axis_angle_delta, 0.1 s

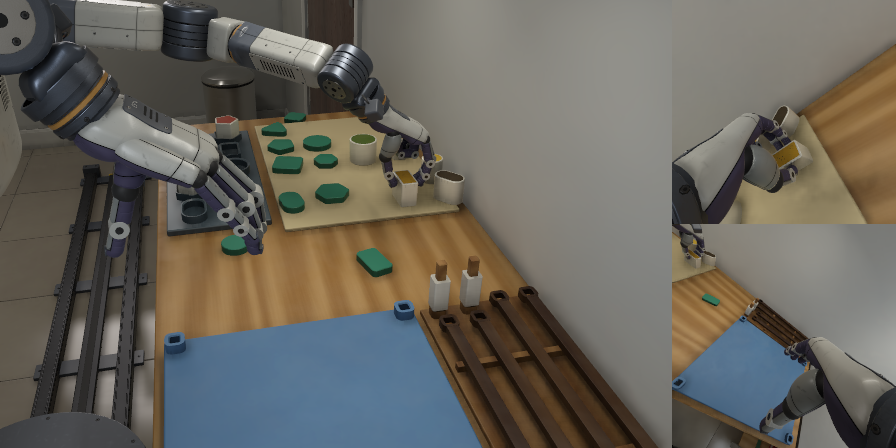R 371 -414 273, 0 0 -100, 100 0 0, 96, tips 15 -12 123, 21 106 124, 4 106 125, -13 107 122, -28 104 102. L 738 68 51, 1 0 -100, -100 -2 -1, 31, tips 16 -25 124, 23 -71 125, 6 -70 125, -10 -40 65, -21 -39 59. Base. Camera 397 -931 582, 18 84 -51, 98 -21 -1

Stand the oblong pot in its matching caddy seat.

right position: 0.0 0.0 0.0
left position: 0.0 0.0 0.0; gripper: 2.5; thumb: -0.1 -0.1 -0.1; index: 0.0 0.0 0.0; middle: 0.0 0.1 0.0; ring: 0.0 0.0 0.0; little: 0.0 0.0 0.0
base: 0.0 0.0 0.0
